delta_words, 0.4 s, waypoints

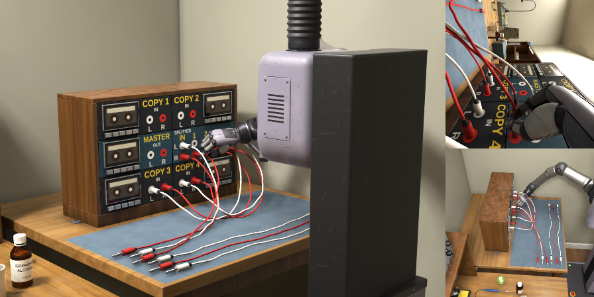R -56 388 1879, -68 68 29, -67 -40 -63, 0, tips 16 32 104, 15 43 104, 5 37 58, -8 34 52. Base. Camera 1334, 0 19 98, 100 0 0

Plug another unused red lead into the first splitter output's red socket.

R right 3 up 4 near 1 tipaway 0 open 12t496492500i497513501m500500503r500500504 B500500500
